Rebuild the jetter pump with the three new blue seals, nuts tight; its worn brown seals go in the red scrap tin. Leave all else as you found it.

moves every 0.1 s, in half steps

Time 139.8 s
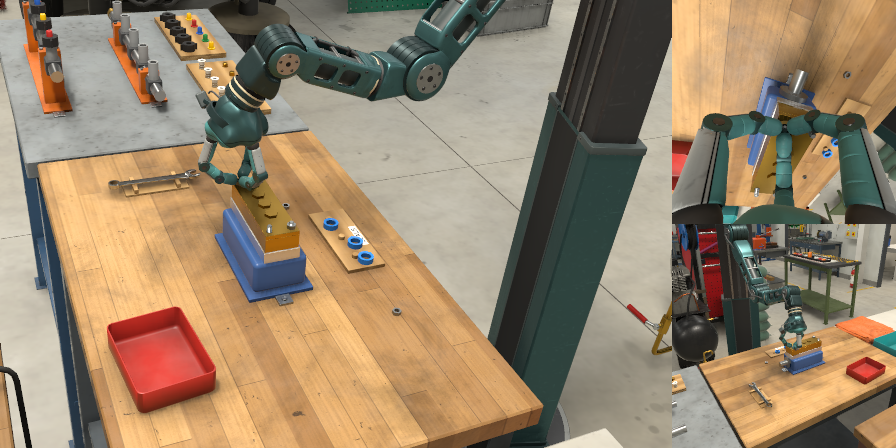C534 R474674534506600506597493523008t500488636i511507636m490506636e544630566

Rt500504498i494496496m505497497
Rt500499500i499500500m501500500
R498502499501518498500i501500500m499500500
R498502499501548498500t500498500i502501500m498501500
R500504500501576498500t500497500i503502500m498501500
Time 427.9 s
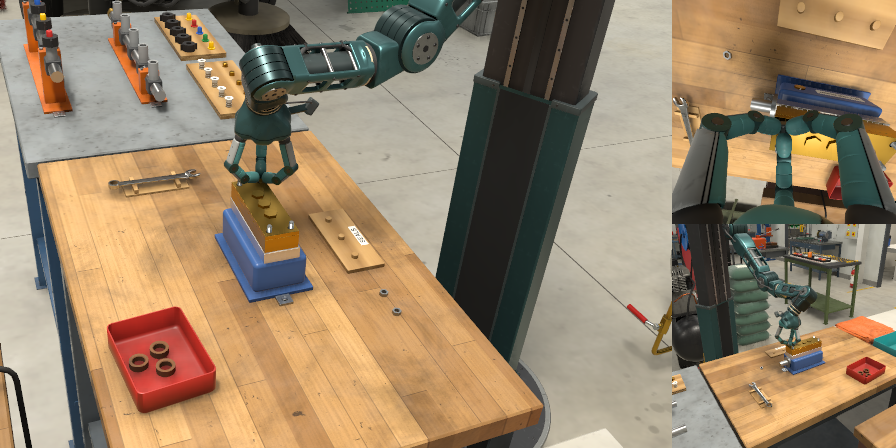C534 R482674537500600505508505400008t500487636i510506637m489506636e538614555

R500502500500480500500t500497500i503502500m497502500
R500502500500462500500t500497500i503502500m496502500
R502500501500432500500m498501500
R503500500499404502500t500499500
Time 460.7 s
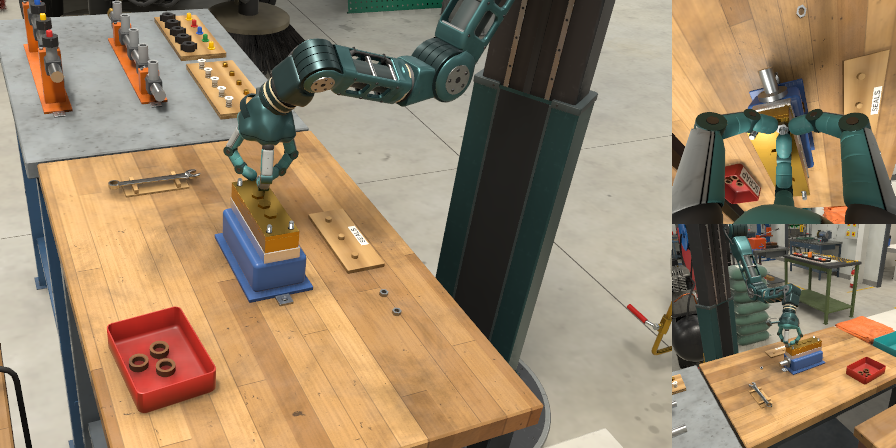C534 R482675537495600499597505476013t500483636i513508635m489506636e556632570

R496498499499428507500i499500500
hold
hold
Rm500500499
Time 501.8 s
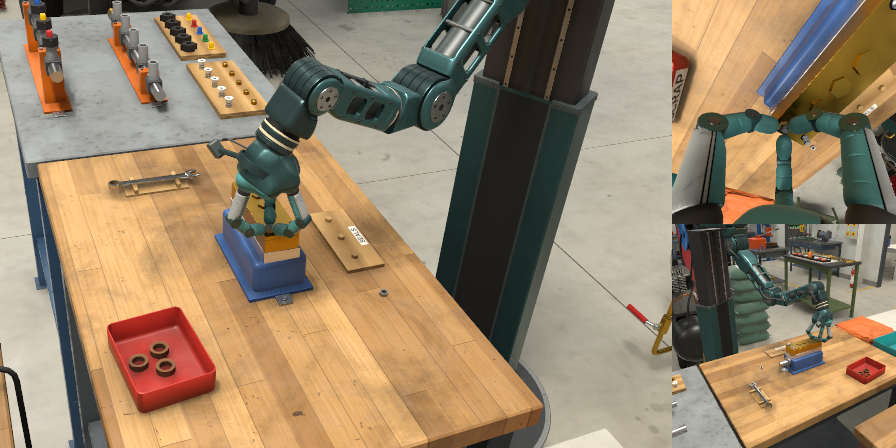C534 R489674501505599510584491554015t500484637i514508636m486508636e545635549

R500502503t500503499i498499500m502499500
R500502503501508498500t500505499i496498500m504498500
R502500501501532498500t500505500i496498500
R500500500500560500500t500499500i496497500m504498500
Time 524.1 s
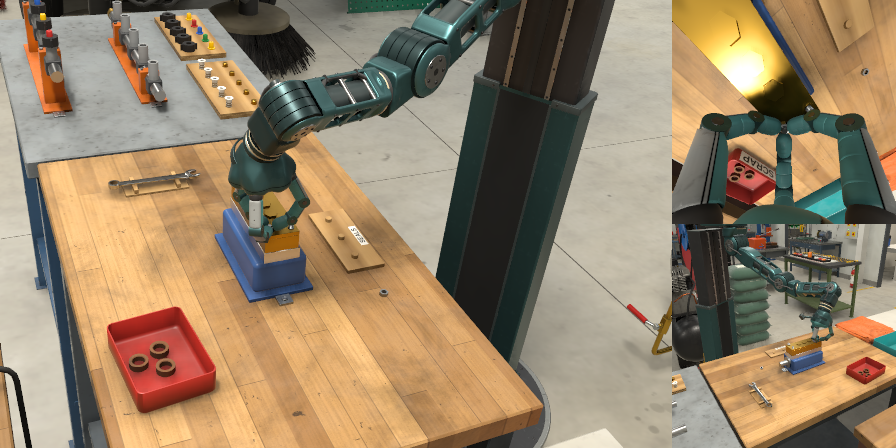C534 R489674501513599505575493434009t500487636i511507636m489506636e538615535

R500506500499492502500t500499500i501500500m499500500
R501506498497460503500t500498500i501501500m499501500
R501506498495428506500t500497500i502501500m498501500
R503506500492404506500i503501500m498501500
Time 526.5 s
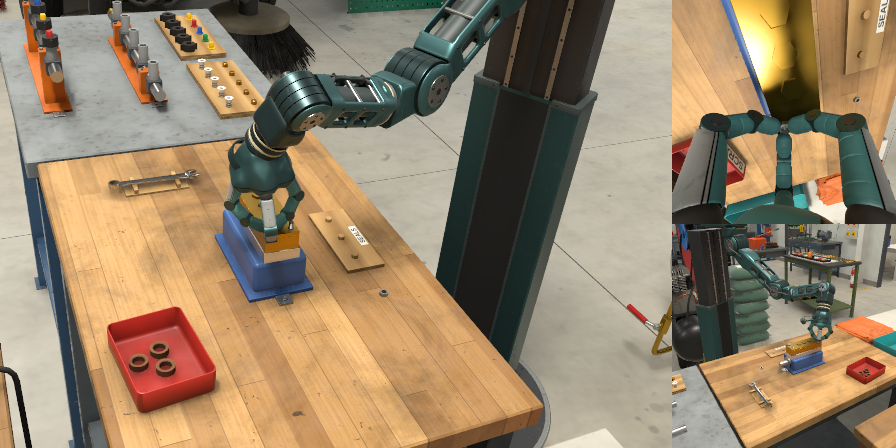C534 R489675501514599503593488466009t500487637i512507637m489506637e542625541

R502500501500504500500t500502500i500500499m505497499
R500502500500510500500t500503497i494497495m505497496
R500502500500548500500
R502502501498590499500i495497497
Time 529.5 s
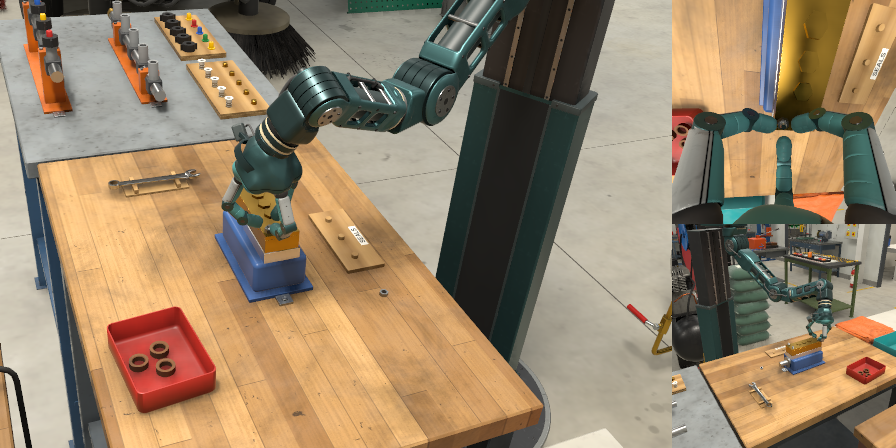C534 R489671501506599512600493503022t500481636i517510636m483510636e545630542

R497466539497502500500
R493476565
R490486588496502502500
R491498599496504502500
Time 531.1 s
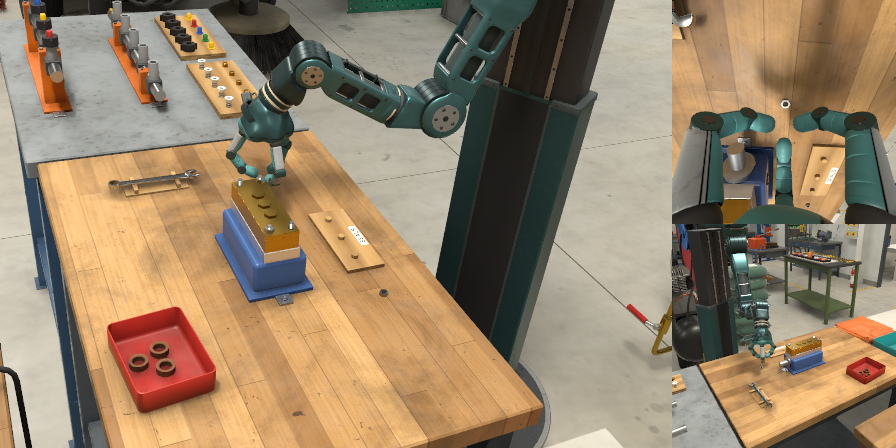C534 R482693569501600500600499496024t500480636i518510637m482510636e560656584

R499548507
R502526501
R500508500
hold
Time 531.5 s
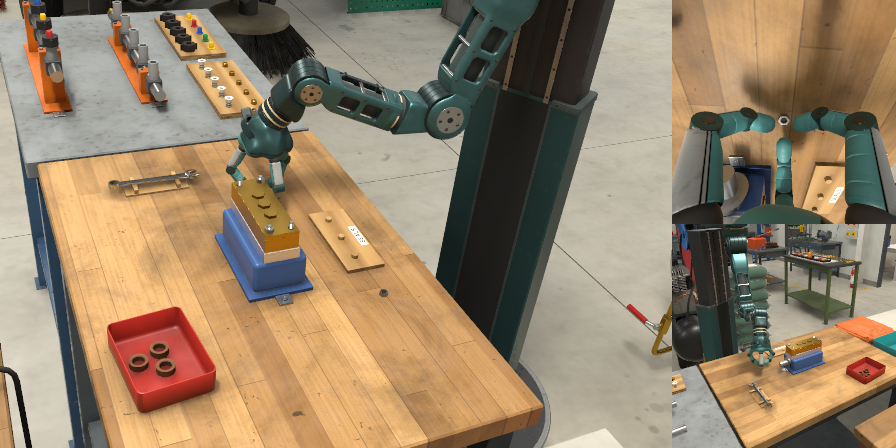C534 R482700570501600500600499496024t500480636i518510637m482510636e562657585

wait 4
R498498499
hold
hold
hold
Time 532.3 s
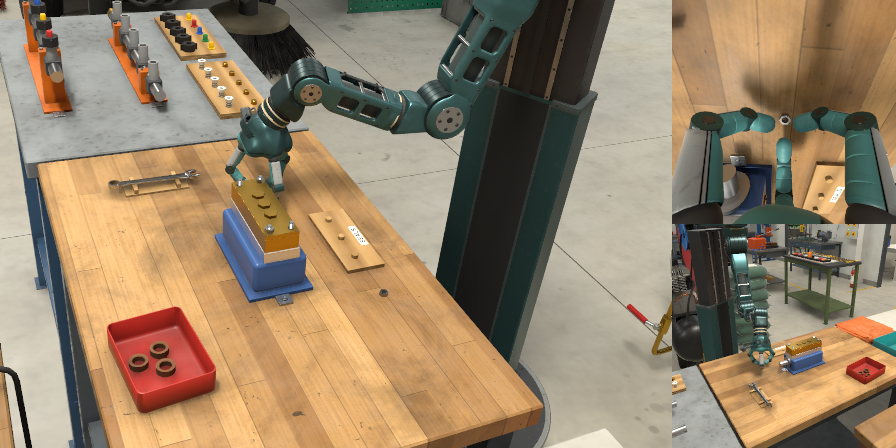C534 R482699569500600500600500496024t500480636i518510637m482510636e561656585

R500504500
R500510500
R502516501
R502520501
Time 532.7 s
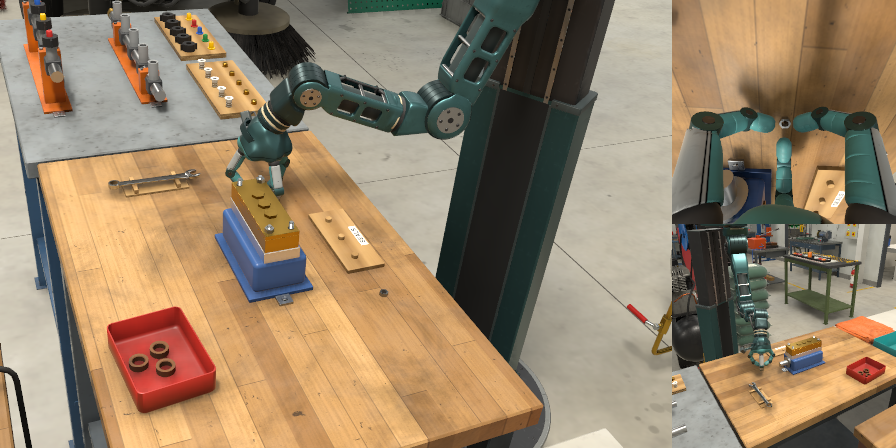C534 R482702570501600501600499496024t500480636i518510637m482510636e562657585

R502518501
R500512500
R500506500
hold
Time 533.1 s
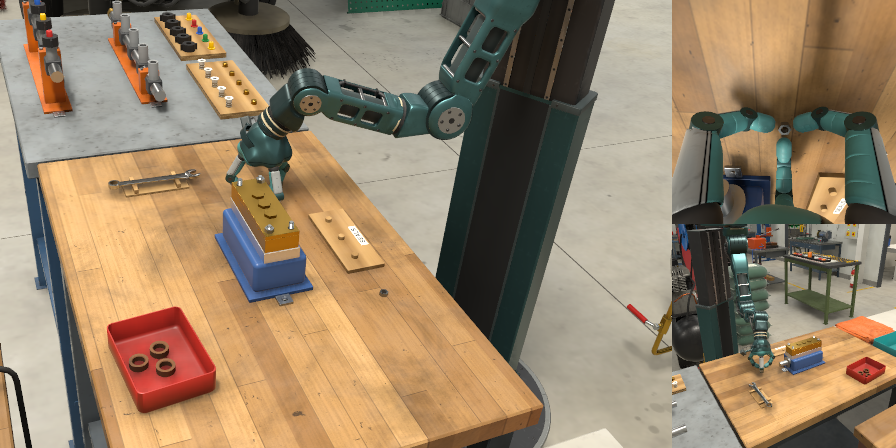C534 R482704570501600501600499496024t500480636i518510637m482510636e562657585

hold
Rt500506500i496497500m504498500
hold
Rt500505500i496497500m504498500
Rt500504500i495497500m504497500
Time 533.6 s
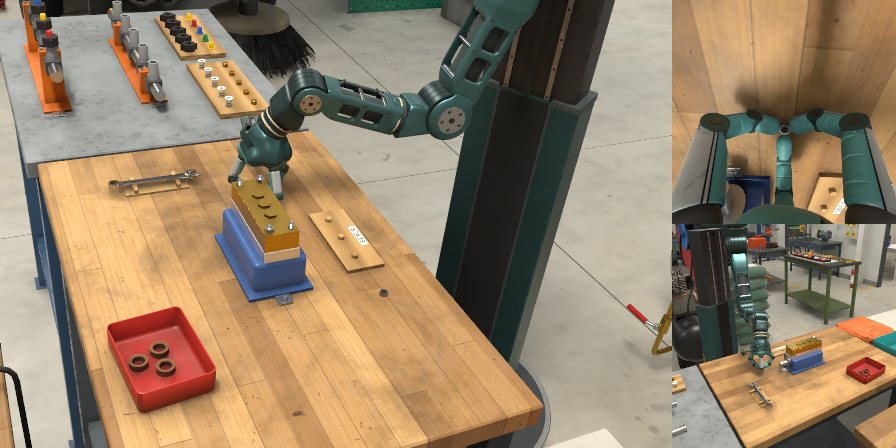C534 R482704570500600500600500496014t500486636i514508637m486508636e562657585

Rt500504500m504498500
Rt500504500i495497500m504497500
Rt500500499i499499499m501499499
Rt500501498i496498497m504498497
Rt500502498i495497496m504497496
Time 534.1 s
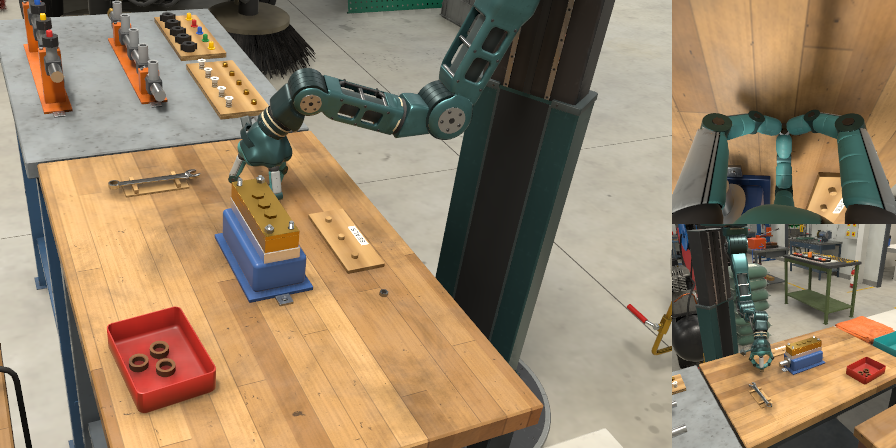C534 R482704570500600500600500496009t500488636i511506637m488507636e562657585

Ri496498496
R500498500i496498497
R500494500m503498498
R500488500i497498498
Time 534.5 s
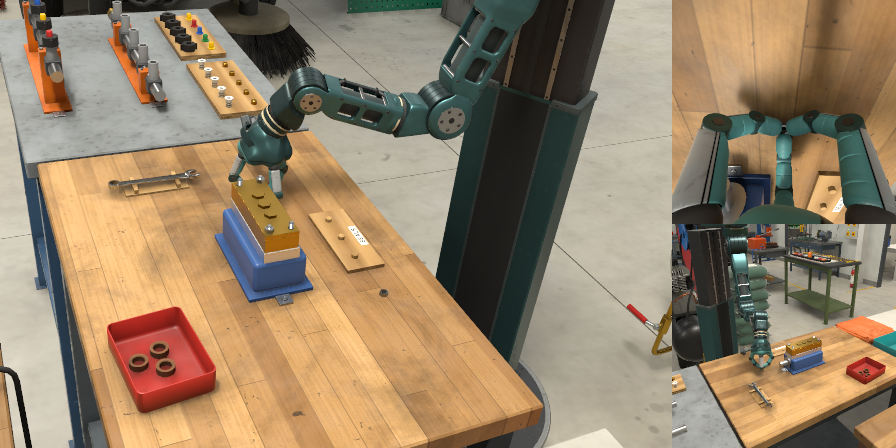C534 R482703570500600500600500496008t500488636i510506636m489506636e562657585

R500484500
R500484500
R500484500
R500488500
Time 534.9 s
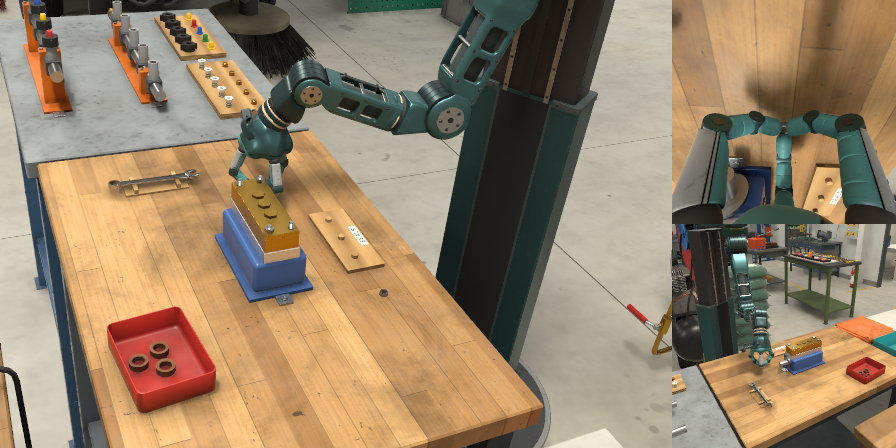C534 R482700570500600500600500496008t500488636i510506636m489506636e562657585

hold
hold
hold
R500494500
R500482500e500482500
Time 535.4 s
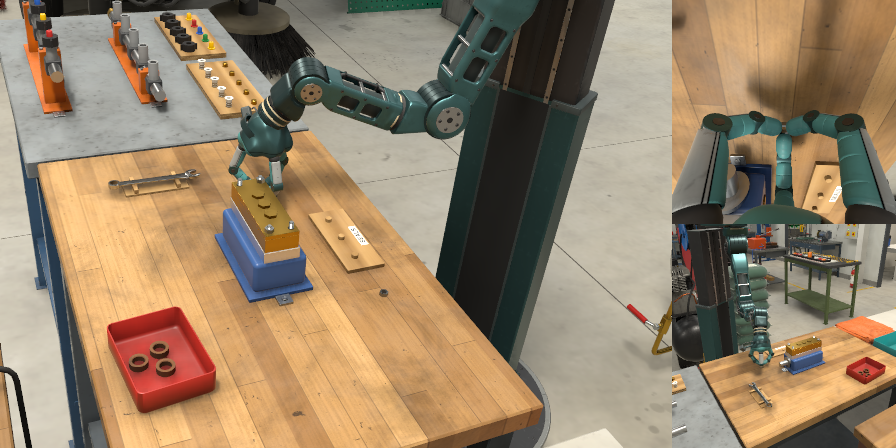C534 R482698570500600500600500496008t500488636i510506636m489506636e561657585

R501466498e502464501
R501456498e500456500
R500454500e500458500
R500458500e500460500
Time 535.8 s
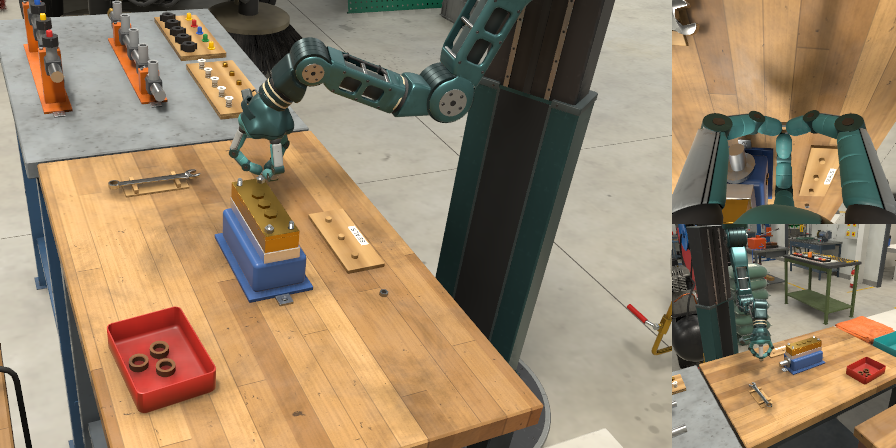C534 R482689569500600500600500496008t500488636i510506636m489506636e561648585

R500472500e502464501
R500488500
hold
hold
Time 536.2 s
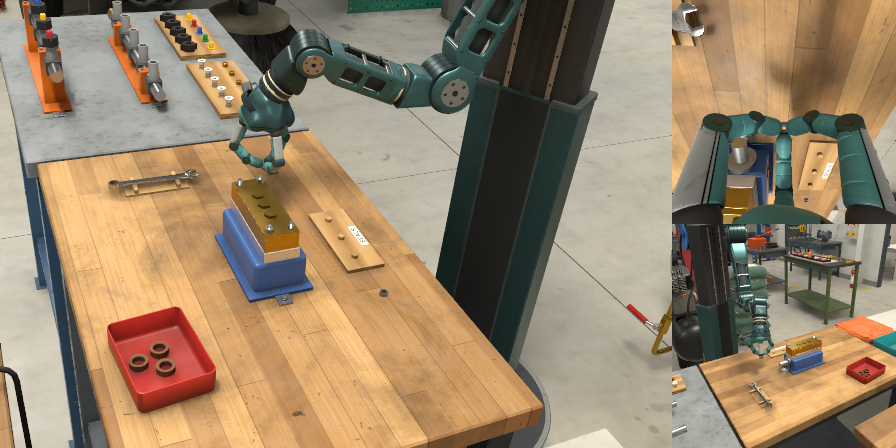C534 R482686570501600500600499496008t500488636i510506636m489506636e562643585

hold
R500496500
R499484494t500504496i495496496m505496496
R497470485500496500500t500507495i492494494m508494494
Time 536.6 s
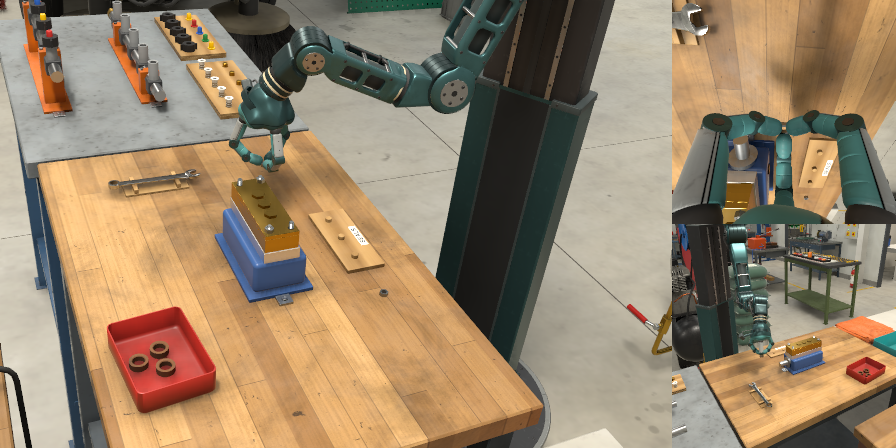C534 R482684569500600500600500496008t500488636i510506636m489506636e561643585

R491458464500490500500i492494494m508494494
R488454446500484500500i492494494m508494493
R483454429500480500500i492494494m508494493
R482458421498476499500i492494494m508494493
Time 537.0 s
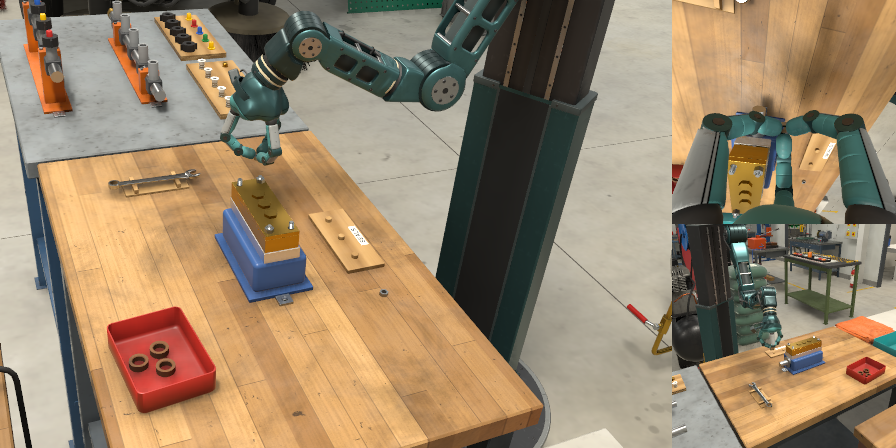C534 R479674556500600501600500509008t500488636i510506636m489506636e555640580

R481464417498476499500i492494494m508494494
R481472417500476500500i492494494m508494494
R484480422500478500500i492494494m508494494
R485490433500480500500i492494494m508494493
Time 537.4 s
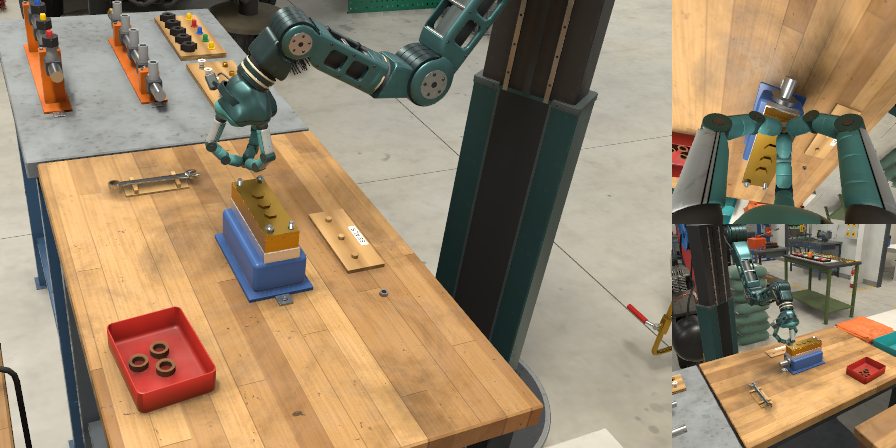C534 R475669538501600501596499527008t500488636i510506636m489506636e547635571

R490506455499486502500i492494494m508494493
R496516476497492500500i492494494m508493493
R499514492i492494494m508493493
Ri492494494m508493493
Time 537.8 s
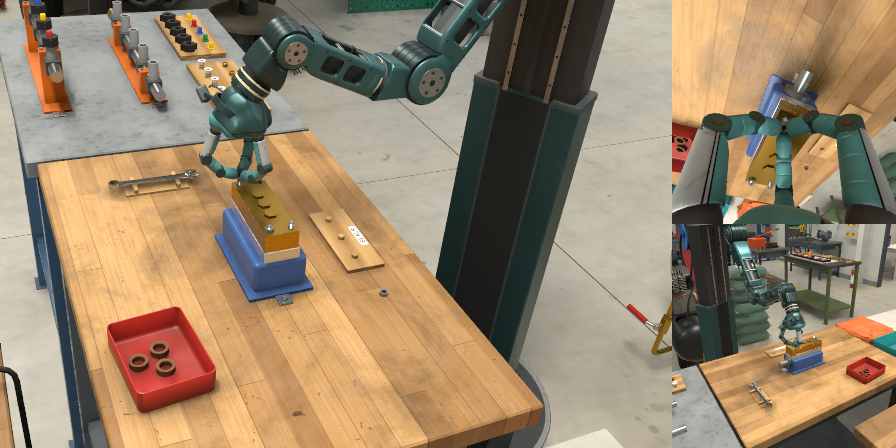C534 R474671533501600500595499532008t500488636i510506636m489506636e546633569

Ri492494494m508493493
Ri492494494m508493493
Ri492494494m508493493
R499500502502500501500i492494494m508493493
Rt500510492i488491490m512491489
R499504502t500511491i486491488m514490488
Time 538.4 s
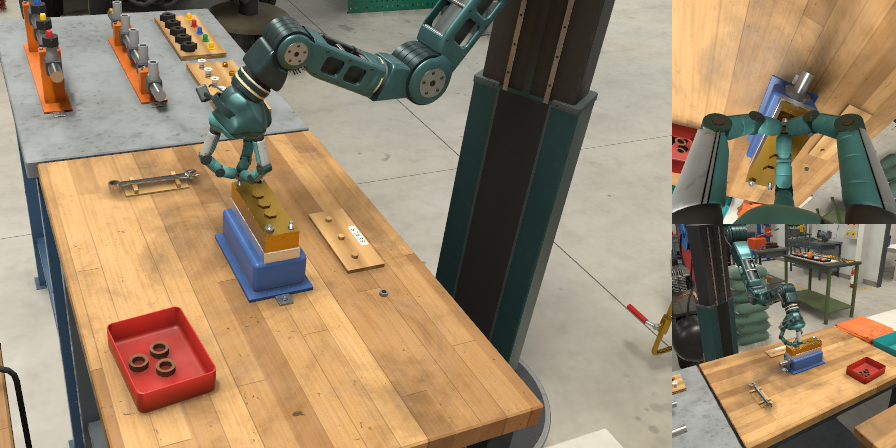C534 R474671534500600501595500532008t500488636i510506636m489506636e546633569

R499506502i486490488m514490487
R499504502t500512491i486490488m514490487
Ri486490488m514490487
R500502500i486490488m514490487
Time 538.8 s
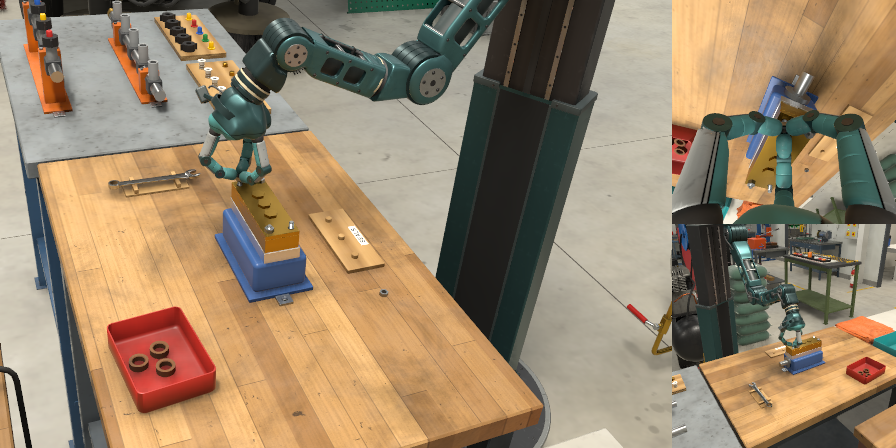C534 R474672534500600501595500532008t500488636i510506636m489506636e546633569

R502504501i486490488m514490488
R500504503i486490488m514490488
R499504502i486490488m514490487
R497504500i486490488m514489487
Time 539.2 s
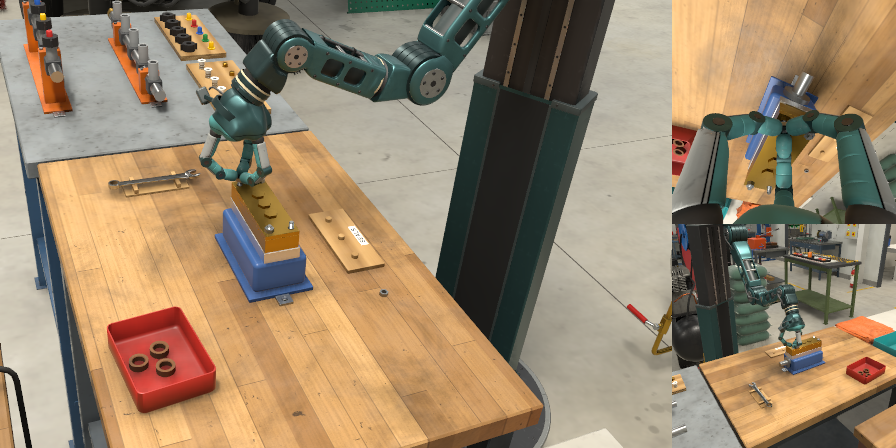C534 R474673534500600501595500532008t500488636i510506636m489506636e546633569

R498506499i486490488m514489487
R497506500i486490488m514489487
R497504500i486490488m514489487
Ri486490488m514489487
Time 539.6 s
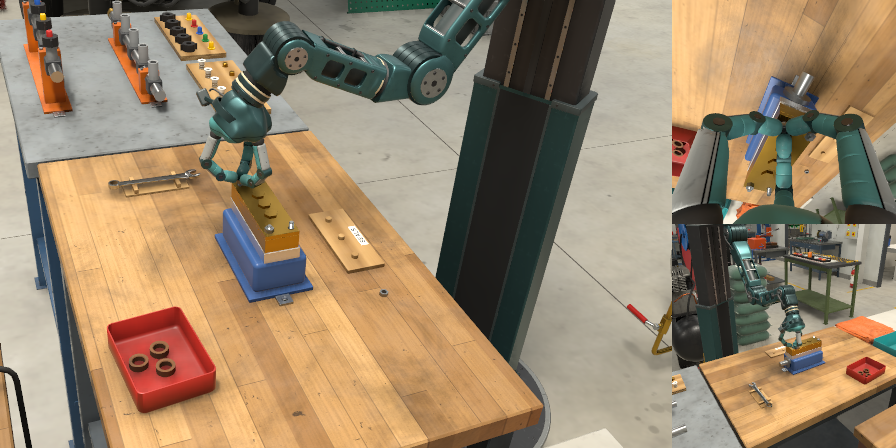C534 R474673534500600501595500532008t500489636i510506636m489507636e546633569

Ri486490488m514489487
Ri486490488m514489487
Ri486490488m514489487
R497506500500516500500i486490488m514489487
R498506499500546500500i486490488m514489487
R500506500500576500500i486490488m514489487
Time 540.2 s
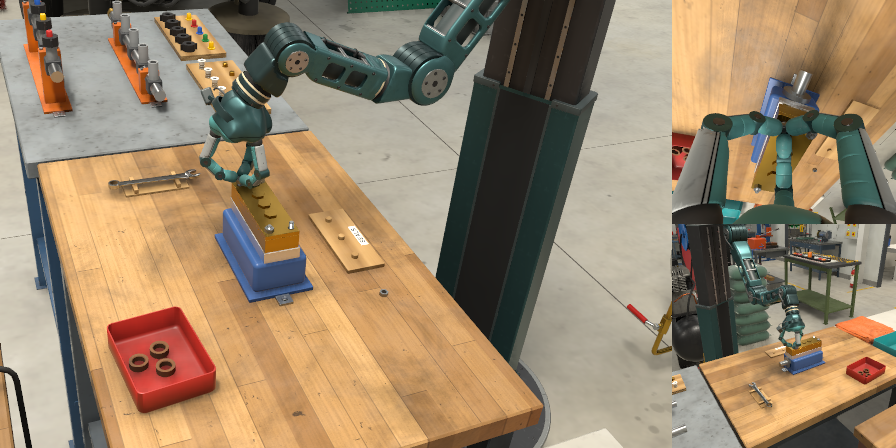C534 R474673534500600500599500517008t500489636i510506636m489507636e546633568

R500506500498600499500i486490488m514489487
R498506499500614497500i486490488m514489487
R498506499501620498500i486490488m514489487
R498506499502620501500i486490488m514489487
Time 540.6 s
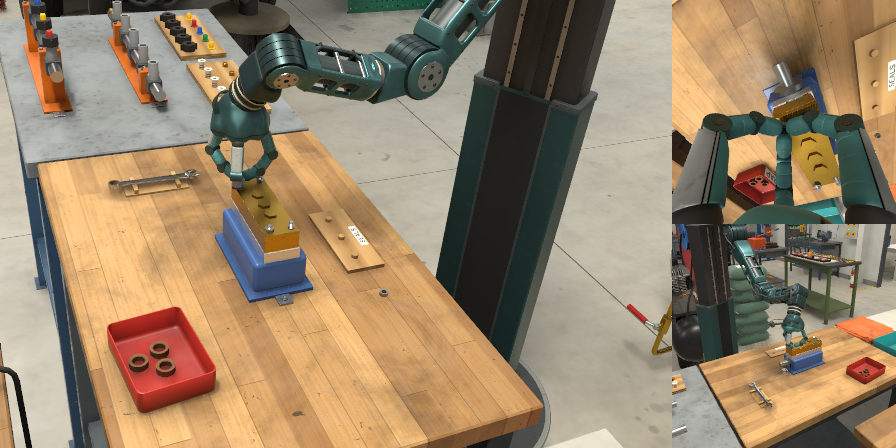C534 R474673534501600499580499440008t500489636i510506636m489507636e541626560

R497506497502620501500i486490488m514489487
R497504497501614498500i486490488m514489487
R497504497501600498500i486490488m514489487
R496504499501590498500i486490488m514489487
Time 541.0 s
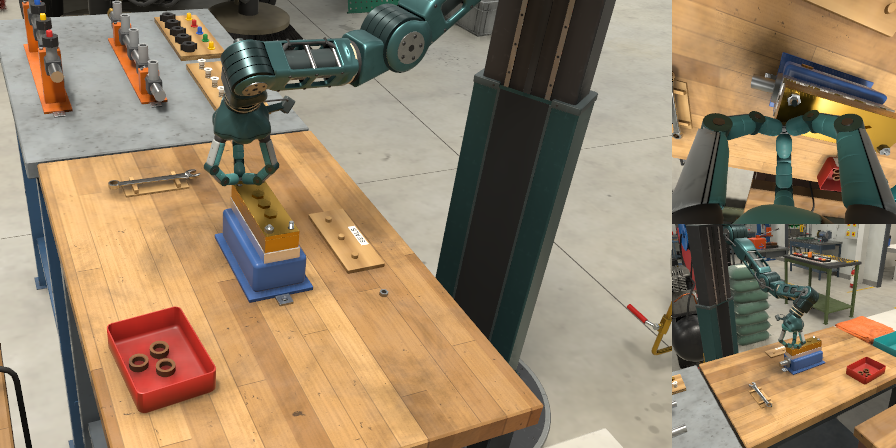C534 R474673534500600499519499402008t500488636i510506636m489507636e530611553

R497504500500560500500i486490488m514489487
R497504500500524500500i486490488m514489487
Ri486490488m514489487
Ri486490488m514489487
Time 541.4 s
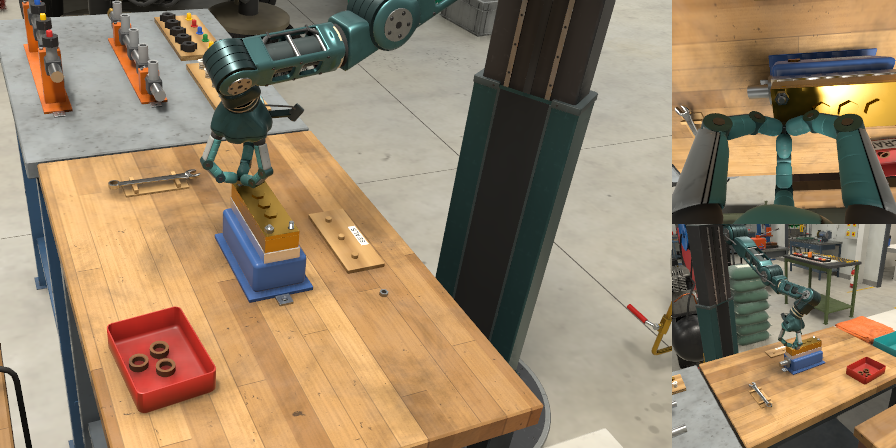C534 R474673534500600500484500401008t500489636i510506636m489507636e526604552

Rt500510492i488491490m512490489
Rt500504497i495496496m506496496
R497502500500498500500t500499500i500500501m500500501
R497502500500476500500i501501500m499501500
R497502500500446500500t500498500i502501500m498501500
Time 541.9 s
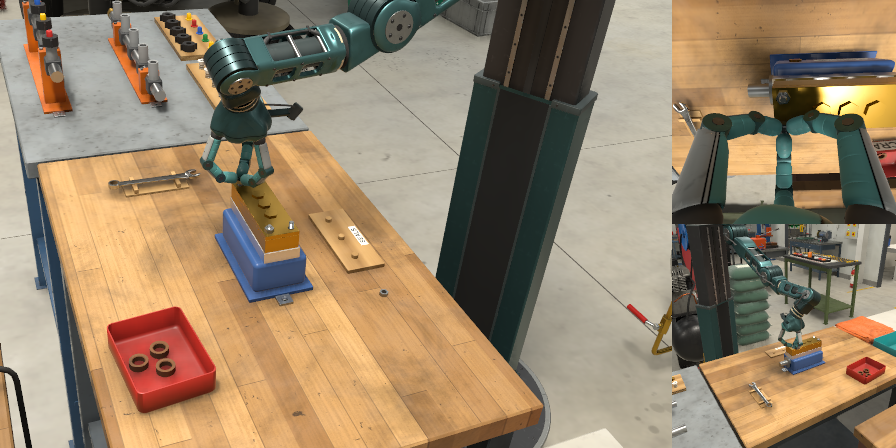C534 R474673534500600499491499400009t500488636i511506637m489506636e527606552

R498504499500416500500t500497500i502501500m497502500
R500504500500394500500t500497500m498501500
R502502501500384500500i501501500
R502500501500380503500
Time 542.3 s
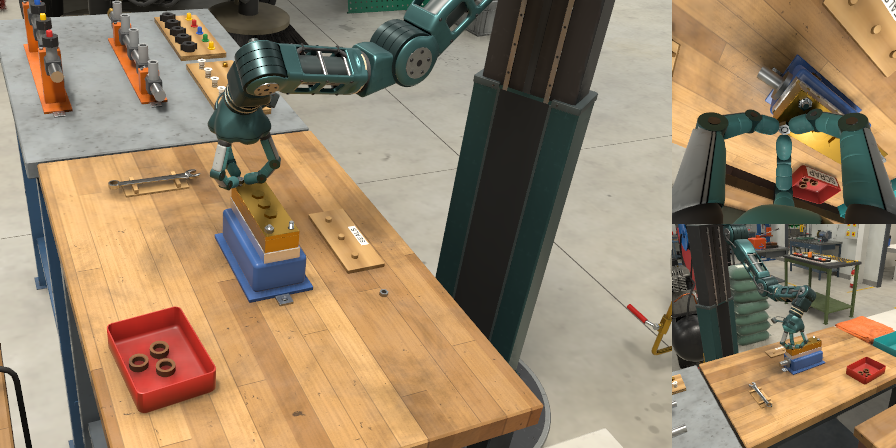C534 R474674534502600500560499420015t500485636i513508637m486508636e538622557

R500500500500382503500
R502500501500382500500
R500500503500382500500
R499500502499384502500
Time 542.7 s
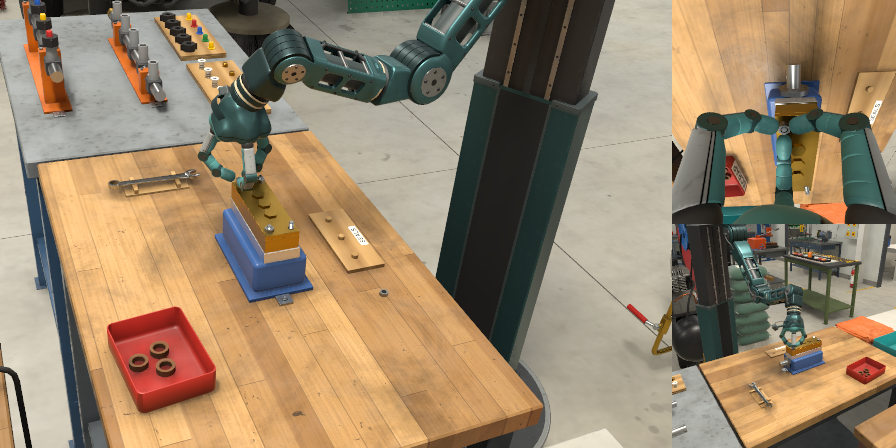C534 R474674534501600501600499497015t500484636i514508636m486508636e546632566

R499500502499422502500t500500501
R499500502499470502500
hold
R500500500500500500500
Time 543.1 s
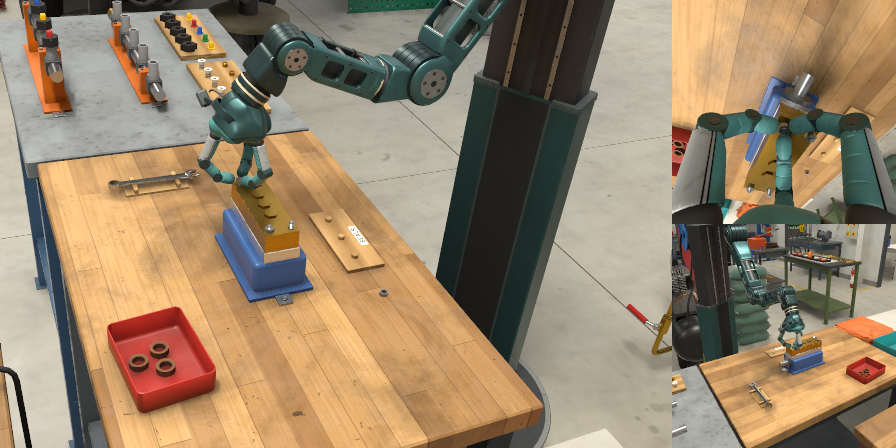C534 R474674534500600500595500532015t500484637i514508636m486508636e547634569

hold
R500500500t500502500i499499500m501499500
Rt500505500i496498500m504498500
R501500498500504500500t500505500
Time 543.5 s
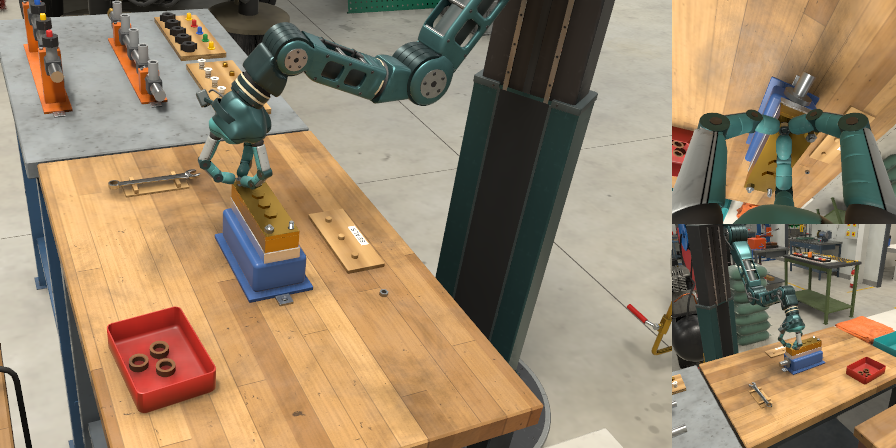C534 R474674534500600500595500532012t500486637i513507636m487507636e547634569

R501500498500526500500t500505500i496498500m502499500
R501500498500554500500t500502498i497498497m504498497
R503502500501582498500t500502497i496497496m505497496
R503504500501604498500
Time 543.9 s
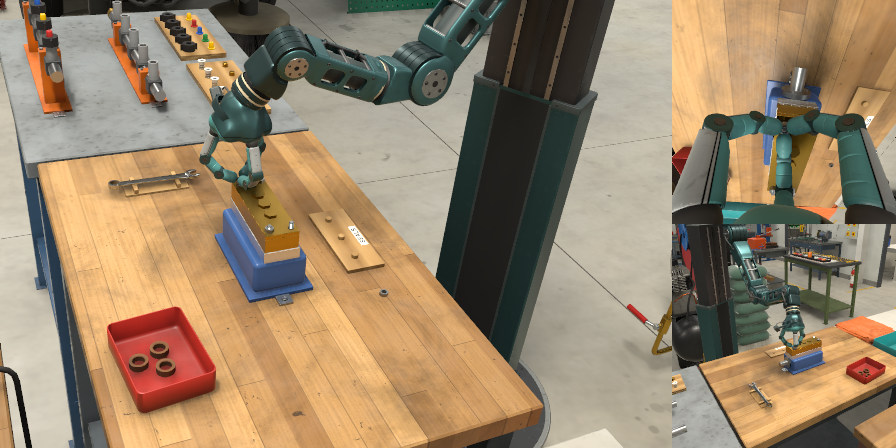C534 R474673534501600500600499495008t500488636i511506636m489507636e546632566

R501502498500616500500
R501502498500620500500t500504498i495497497
R500502497500618500500
R500502497501618498500
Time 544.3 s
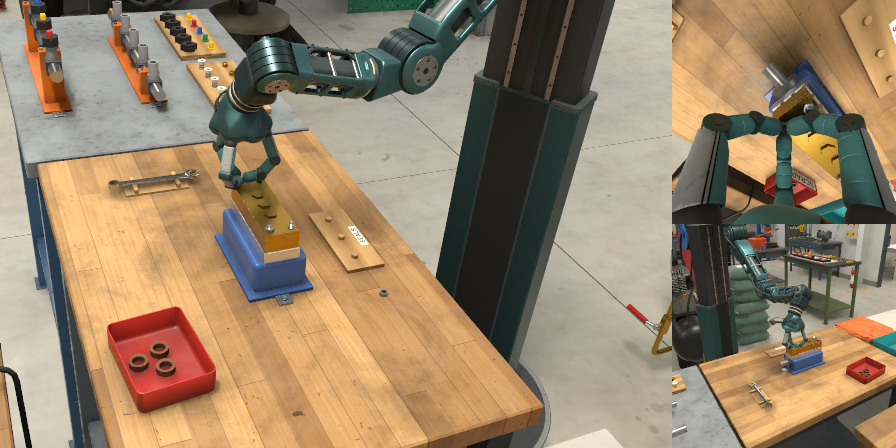C534 R474674534500600499559499419008t500488636i511506636m489506636e538622557

R500502497501608498500t500505497i494496496m506497496
R500502497501596498500
R498502499500580500500t500506496i493496495m507496495
R498500499500548500500i492495494m508495495
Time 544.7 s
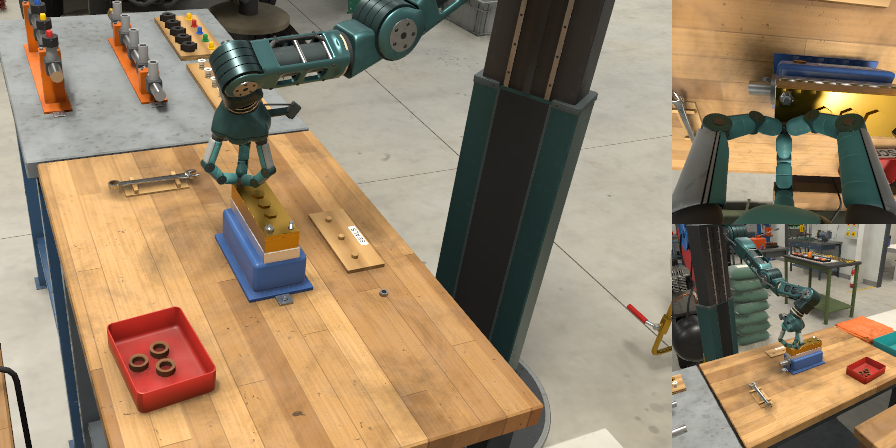C534 R474674534500600500490500400008t500488636i511506636m489506636e527606552

hold
Rt500507495i491494493m509495494
hold
Rt500506496i493495494m507496495
Rt500502499i498499499m502499499
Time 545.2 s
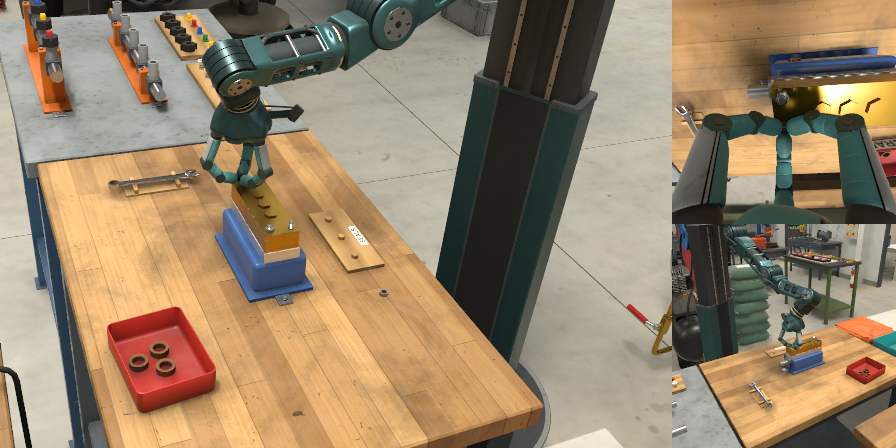C534 R474673534500600500483500401008t500488636i511506636m489506636e526603551

R500502497500492500500t500499500i501500500m499500500
R500502497498466499500t500498500i501501500m499501500
R500502500498438499500t500497500i502501500m498501500
R500502500497410500500i503502500m498501500
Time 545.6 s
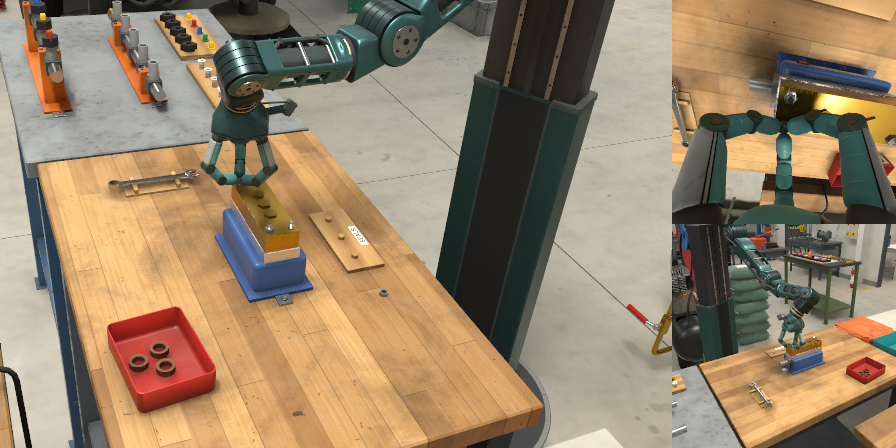C534 R474674534501600499516499401012t500486636i512507636m488507636e530610553

R501502498497390500500t500498500m498501500
R502502501498382499500
R502500501498382499500
R500500503498382499500
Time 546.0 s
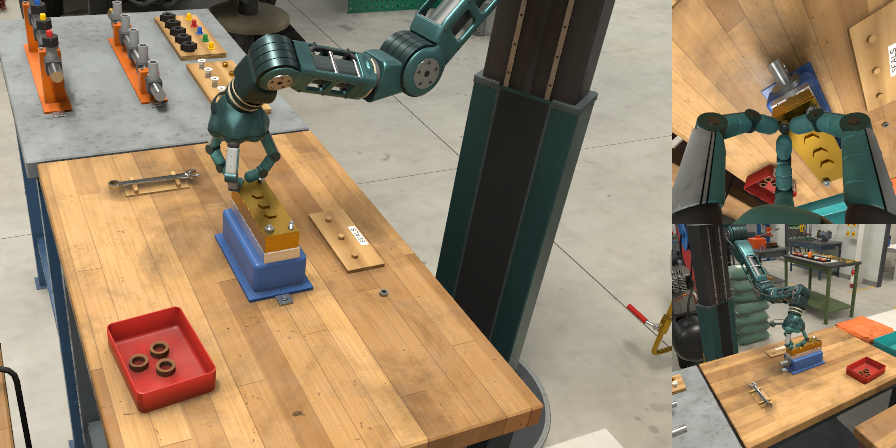C534 R474674533503600498586496450015t500484636i514508636m487508636e541626560

R500500503500382497500
R500500503500382497500
R499500502500394497500
R499500502500436500500
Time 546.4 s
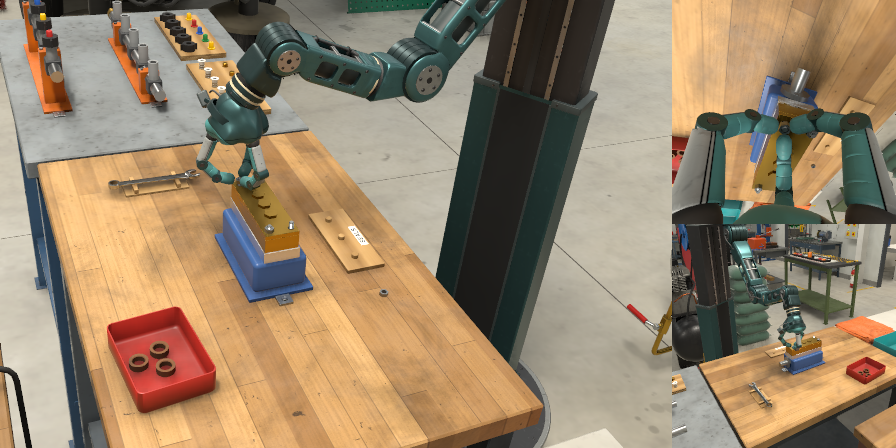C534 R474674534505600502596494527015t500484636i514508636m487508636e544631567

hold
hold
hold
hold
hold
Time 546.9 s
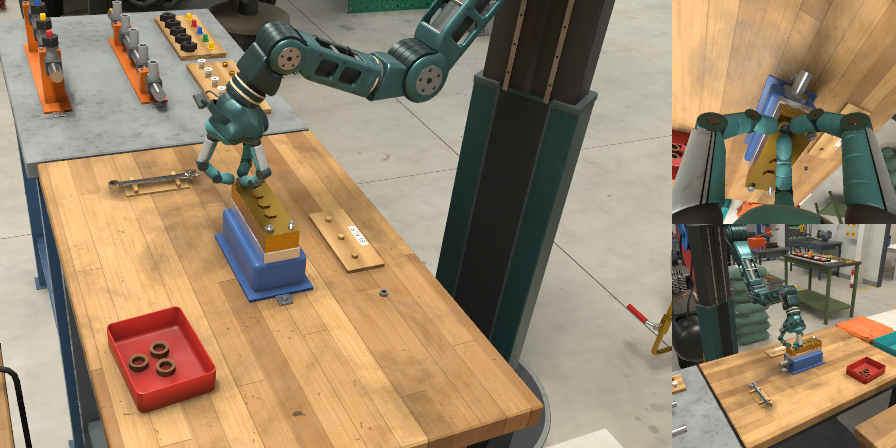C534 R474674534505600502595495531015t500484636i514508636m487508636e544632568

R502502501
hold
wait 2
Rt500505500i496498500m504498500
R500500500500506500500
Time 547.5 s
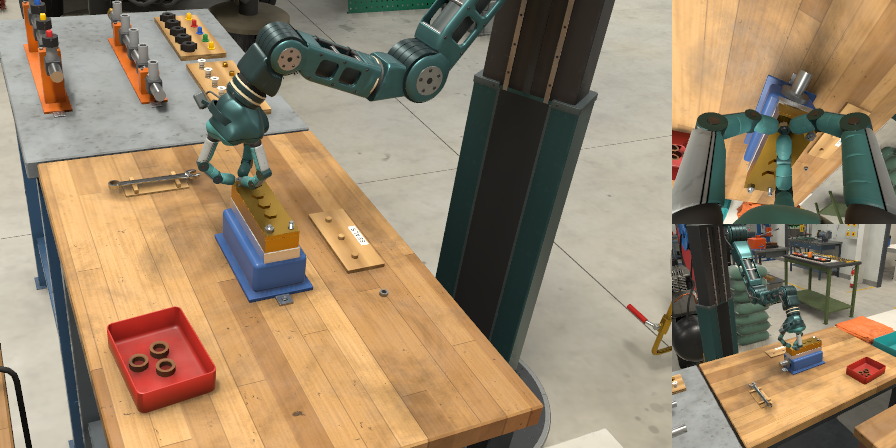C534 R474674534505600502595495531014t500485636i514508636m487507636e544632568

R500500500500530500500t500505500i496498500
R502500501498558499500t500499500m499500500
R503502500498588499500t500508494i489494491m512493491
R503502500501608498500t500517486i479488480m522487479
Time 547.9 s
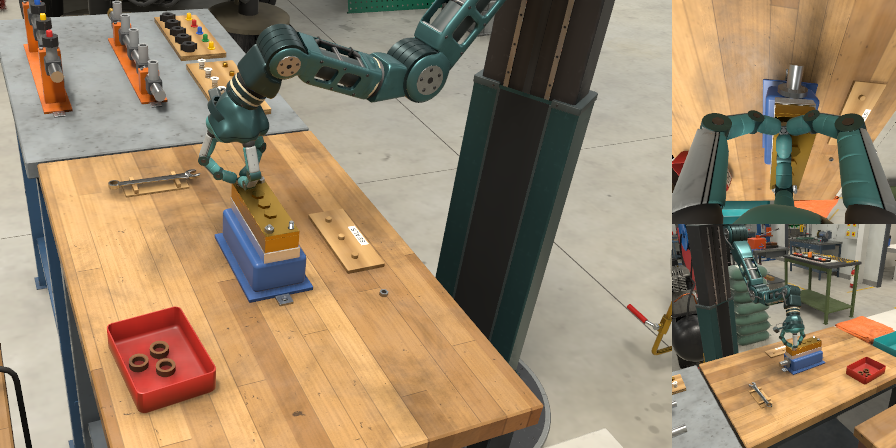C534 R474674534506600499599494490008t500487636i510506636m489506636e544630565

R501500498503616500500t500523479i474485469m528484468
R500500500500618500500i474485470m527484469
R500500500500618500500
R500500500500620500500
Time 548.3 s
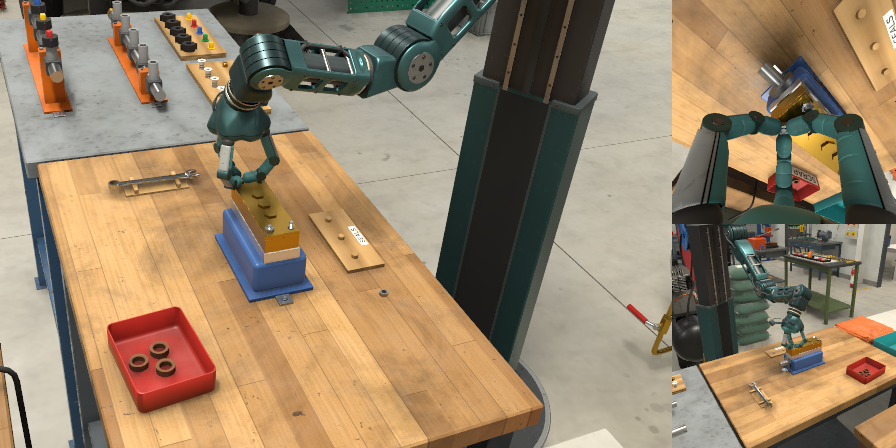C534 R474674534504600495555494417008t500488636i510506636m489506636e537621558

R500500500500620500500
R500500500500610500500
R502500501503568500500
R502500501501524498500
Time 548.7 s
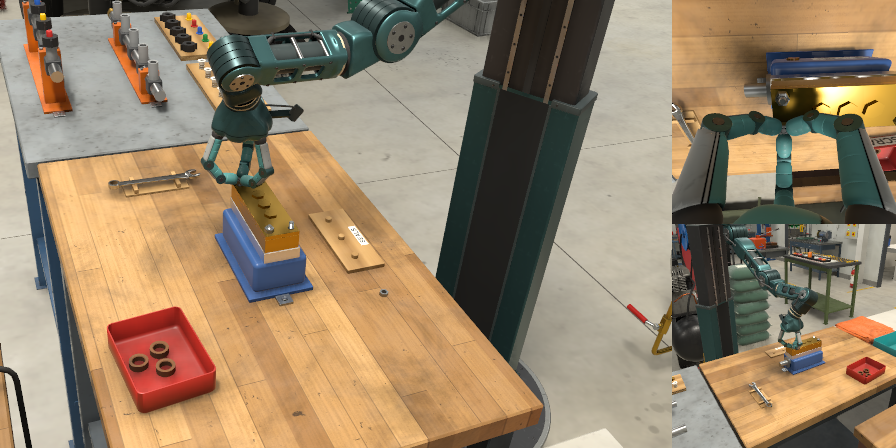C534 R474674534499600495484495401008t500488636i510506636m489506636e528609554

hold
hold
R502500501499498502500t500517486i480488481m521487480
R502500501500496500500t500506495i492495494m508495494
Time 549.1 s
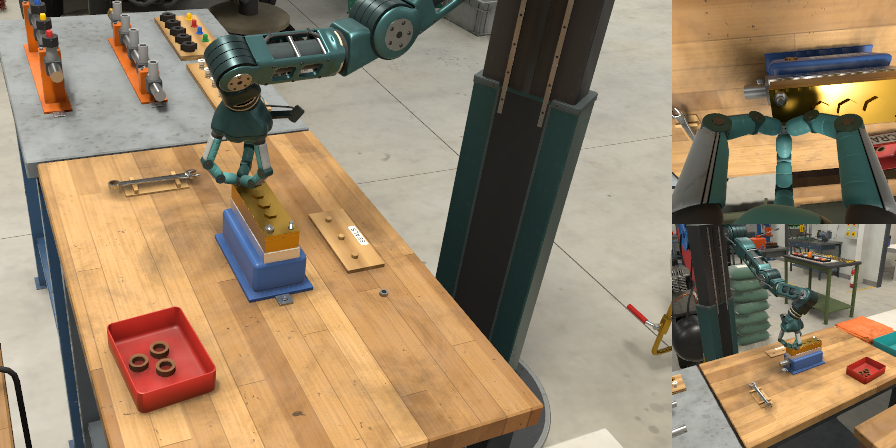C534 R474674534500600495482495402008t500488636i510506636m489506636e527608554

R502500501500496500500t500499500i500500501m500500501
R502500501500494500500t500498500i501501500m499501500
R502502501500478500500t500497500i502501500m498501500
R500502500500456500500t500497500i503502499m498501499
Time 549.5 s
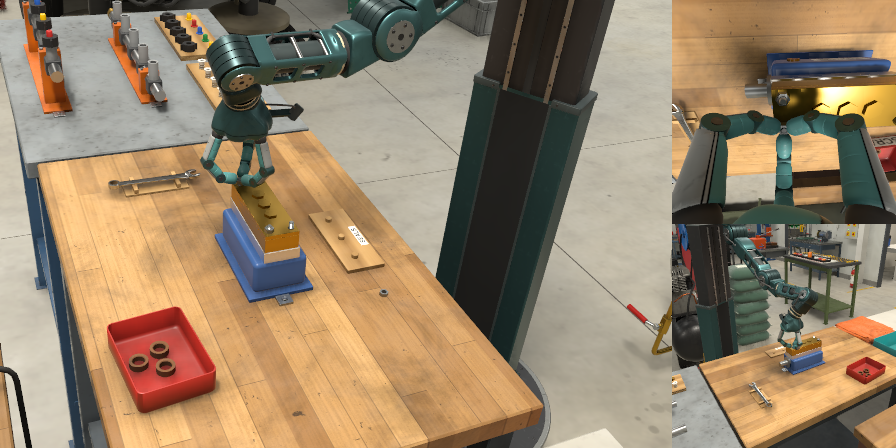C534 R474674534500600495491495401010t500486636i511506636m488507636e528610554

R498500499500422500500i503502500m498501500
R500500497500396500500i502501500m498501500
R501500498500384500500t500499500
R502500501501382498500
